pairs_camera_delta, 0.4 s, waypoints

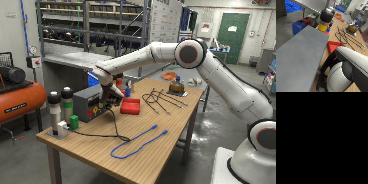R -192 100 1067, -30 89 33, 49 -15 86, 0, tips 25 52 154, 26 79 157, 9 64 89, -14 61 79, -31 59 72. Base. Camera 531, 8 -93 -35

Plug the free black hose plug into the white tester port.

position x=+1 y=+1 z=+2 rotation rx=-0.1 ry=+0.0 rz=-0.1 thumb thumb_x=+4 thumb_y=+19 thumb_z=-10 index index_x=+4 index_y=-18 index_z=-10 middle middle_x=+0 middle_y=+1 middle_z=-3 ring ring_x=-1 ring_y=+1 ring_z=-3 little little_x=+0 little_y=+1 little_z=-2 | base forward=+0 left=+0 turn_left=+0.0
